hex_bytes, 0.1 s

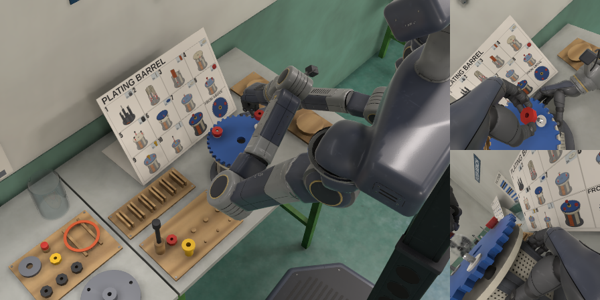R 81 1246 1016, -25 14 -96, -97 0 25, 87, tips 15 -8 124, 21 94 126, 4 94 126, -12 94 122, -28 91 108. L 118 1115 1010, 0 100 -1, 66 -1 -75, 21, tips 15 -28 124, 24 -64 126, 7 -64 125, -10 -42 56, -22 -42 51. Base. Camera 1331, 2 78 62, 100 -2 0

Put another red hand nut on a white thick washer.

80080080080080080040A8008008008008008008008008008008008008008008008077FC81D81A7FC7E7EEB800800800800800800800800800800800800800800800800800800
